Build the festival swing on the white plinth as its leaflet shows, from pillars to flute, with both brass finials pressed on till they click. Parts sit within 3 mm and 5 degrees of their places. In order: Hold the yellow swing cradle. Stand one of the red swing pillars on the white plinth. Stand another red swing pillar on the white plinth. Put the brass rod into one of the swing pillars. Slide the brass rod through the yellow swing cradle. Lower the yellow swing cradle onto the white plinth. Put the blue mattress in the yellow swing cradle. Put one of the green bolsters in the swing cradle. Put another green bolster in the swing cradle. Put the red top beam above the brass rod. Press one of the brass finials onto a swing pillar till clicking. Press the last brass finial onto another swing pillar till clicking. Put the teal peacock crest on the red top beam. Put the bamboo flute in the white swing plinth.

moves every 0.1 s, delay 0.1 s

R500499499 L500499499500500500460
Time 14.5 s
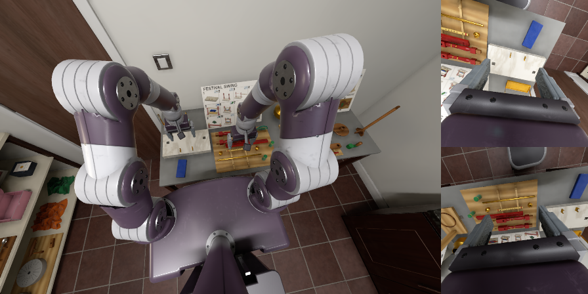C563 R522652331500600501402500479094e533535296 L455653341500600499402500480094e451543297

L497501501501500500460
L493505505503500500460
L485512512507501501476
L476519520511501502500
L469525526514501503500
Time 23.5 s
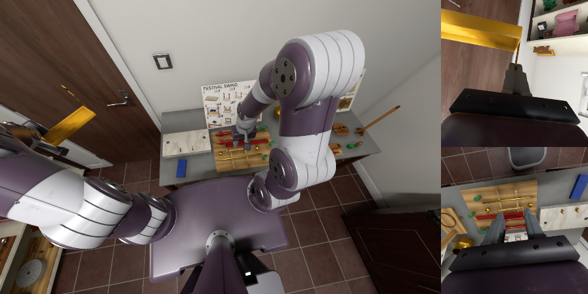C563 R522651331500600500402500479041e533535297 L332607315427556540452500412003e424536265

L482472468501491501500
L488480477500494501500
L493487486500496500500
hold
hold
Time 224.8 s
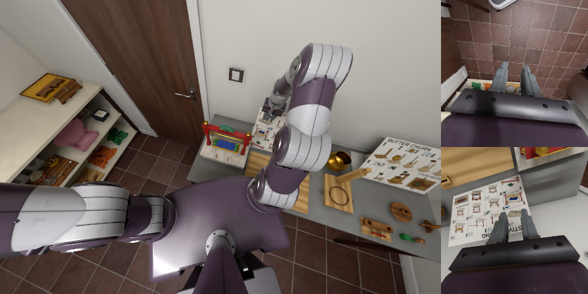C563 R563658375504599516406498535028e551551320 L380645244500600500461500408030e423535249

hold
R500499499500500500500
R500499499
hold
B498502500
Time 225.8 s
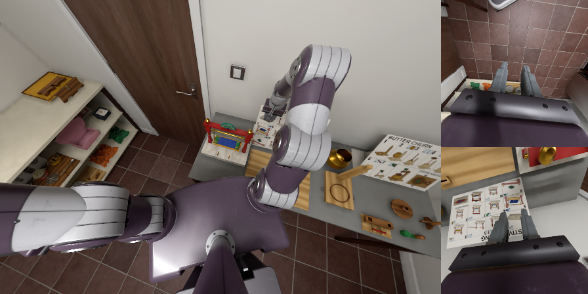C563 R563659374504599516406499534028e549550315 L379645243500600499461499408030e421535244

B453539500
B450542499
B448544499
B447544500
B449543500
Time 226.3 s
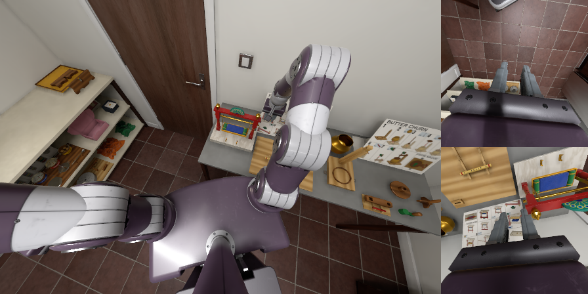C563 R563659375505599516406499534028e549551317 L380645244500600500461500408030e422535246

B453540500
B457536500
B464530500
B471524499
B480517500
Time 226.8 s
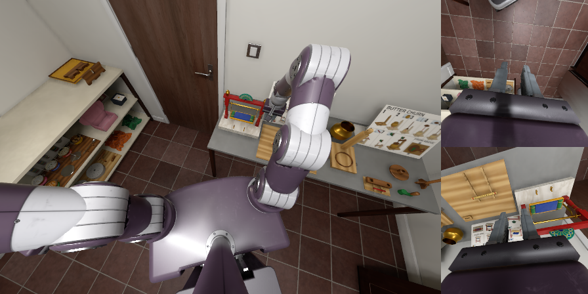C563 R564658376505598517406499534028e552551321 L380645245500600500461500408030e424535250

B490509500
hold
hold
hold
hold
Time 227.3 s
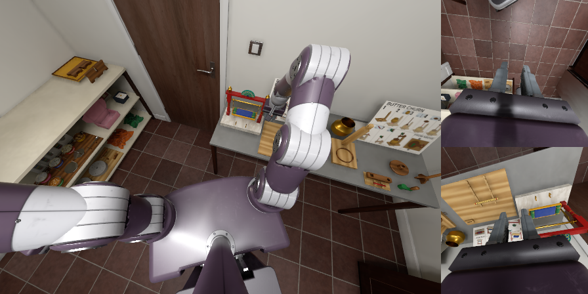C563 R564659375505599516406499534028e552551321 L380645244500600500461500408030e424535250

hold
hold
R503502499500498499500
R507507501500495499500
R513514502500490498500
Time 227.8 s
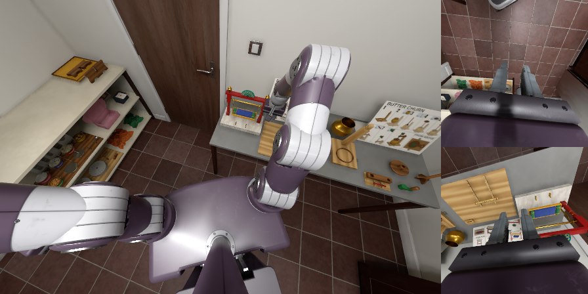C563 R564659376505598516405500532028e552552322 L380645244500600500461500408030e424535250

R519520502501486497500
R522524502501483496500
R523526502501482495500
R524526502502481495500
R524526502502481495500
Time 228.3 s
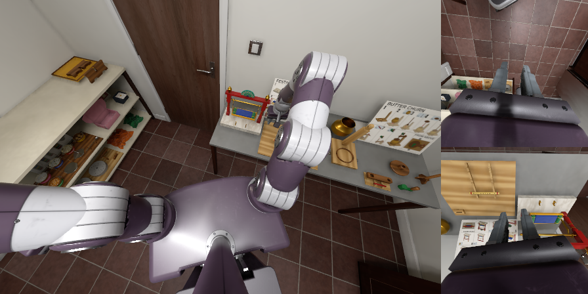C563 R574671377506598519400506505028e559561327 L380645244500600500461500408030e423535249

R524526502501481495500
R524527502501480495500
R524526503501480495500
R524526502501481495500
R523525502501482494500
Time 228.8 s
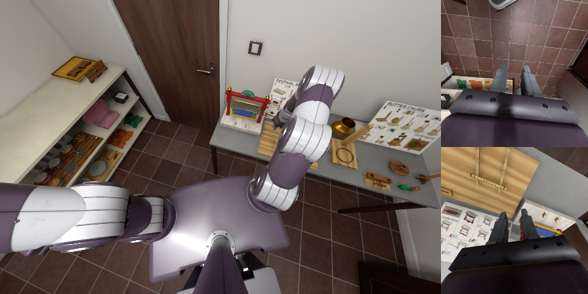C563 R586685379507597523406514470028e568573331 L380645244500600500461500408030e423535249

R523526502501481494500
R523525502501481494500
R522525502501481494500
R523525502501481494500
R523525502501481493500
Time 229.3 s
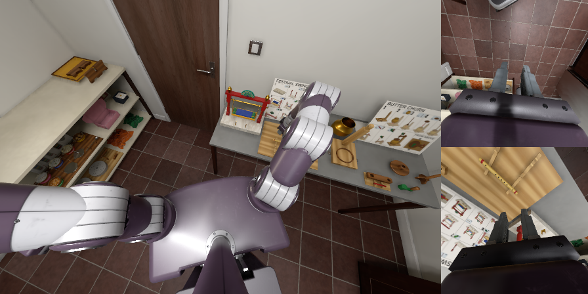C563 R598699380508596526423523440028e576587332 L380645244500600500461500408030e423535249

R522525502501481493500
R522525503501482493500
R522524503501482494500
R521524502501482494500
R519522502501483494500
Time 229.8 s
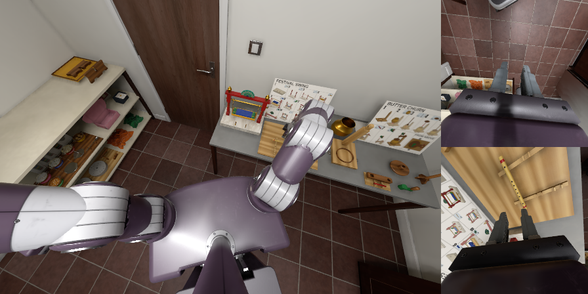C563 R609711382509595529447529421028e581601330 L380645244500600500461500408030e423535249

R517521502501485495500
R514522502501488495500
R511525501501491496500
R506523501
R501517500
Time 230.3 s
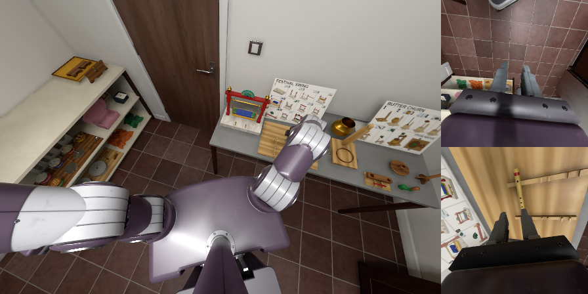C563 R617724383509594532471533410028e584617328 L380645244500600500461500408030e423535249

R499509499
hold
hold
R500499500
hold
